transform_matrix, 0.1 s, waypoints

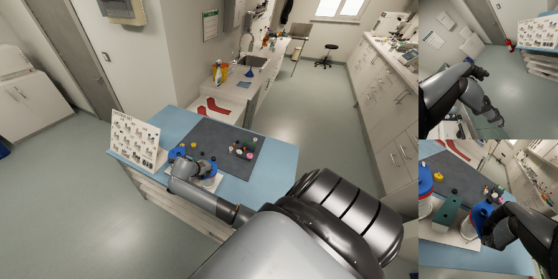R 457 -272 168, 0 0 -100, 15 -99 0, 19, tips 16 29 124, 25 65 125, 6 63 124, -14 43 56. L 371 481 601, 0 0 -100, -100 0 0, 96, tips 17 13 122, 29 -106 123, 6 -107 125, -18 -107 121. Base. Head -38 45. Camera 114 -50 826, 56 -44 -71, -62 -79 0
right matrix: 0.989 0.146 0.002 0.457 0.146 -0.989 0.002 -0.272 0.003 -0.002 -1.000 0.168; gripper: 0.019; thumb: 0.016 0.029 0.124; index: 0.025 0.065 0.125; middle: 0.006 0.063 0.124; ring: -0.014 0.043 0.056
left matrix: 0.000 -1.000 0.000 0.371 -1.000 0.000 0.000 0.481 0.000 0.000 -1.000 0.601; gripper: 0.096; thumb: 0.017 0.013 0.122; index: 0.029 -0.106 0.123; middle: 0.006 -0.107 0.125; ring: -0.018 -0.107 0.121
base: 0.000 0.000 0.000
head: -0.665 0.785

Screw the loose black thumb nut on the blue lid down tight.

right matrix: 0.978 0.207 -0.003 0.457 0.207 -0.978 -0.005 -0.272 -0.004 0.004 -1.000 0.169; gripper: 0.004; thumb: 0.016 0.031 0.124; index: 0.025 0.064 0.125; middle: 0.006 0.062 0.124; ring: -0.013 0.043 0.056
base: -0.001 0.000 0.000
head: -0.649 0.786
